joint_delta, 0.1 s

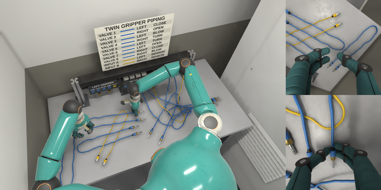R joints 117 63 -99 106 98 -69 102, 488 -160 17, 0 0 -100, 81 -59 0, 9, tips 0 -15 146, 12 10 147, -12 13 147. L joints 117 66 -68 99 105 -101 -29, 502 175 201, 0 0 -100, -1 100 0, 15, tips 0 17 146, 12 -16 146, -12 -15 147. Torso joints 406. Base. Camera 18 294 1128, 39 -43 -82, -72 -69 2

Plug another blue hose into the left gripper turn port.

R496498497499496503502491t500506498i500496498m500495498 L501500500498500499499500t500500500i500499500m500500500
